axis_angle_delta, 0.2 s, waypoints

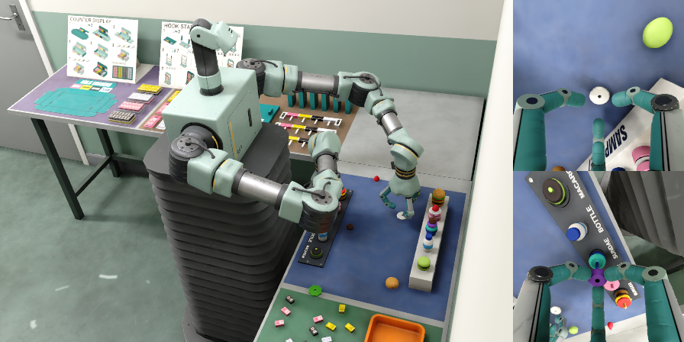R 338 45 84, 0 0 -100, -50 87 0, 21, tips 0 -20 132, 16 9 132, -16 8 133. L 555 145 31, 0 0 -100, 50 86 0, 42, tips 0 30 133, 25 -14 132, -25 -14 133. Base. Camera 732 -1162 1262, -36 69 -62, 92 37 -11

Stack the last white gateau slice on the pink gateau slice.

right position: 0.1 0.1 -0.8; rotation: -0.32 -0.17 -0.93 0.9; gripper: 0.7; thumb: 0.0 0.9 -0.5; index: -1.1 -0.7 -0.8; middle: 1.3 -0.7 -0.8
left position: 0.0 0.0 -0.9; rotation: -0.44 0.19 -0.88 0.3; thumb: 0.0 0.0 0.0; index: 0.0 0.0 0.0; middle: -0.1 0.0 0.0
base: 0.0 0.0 0.0
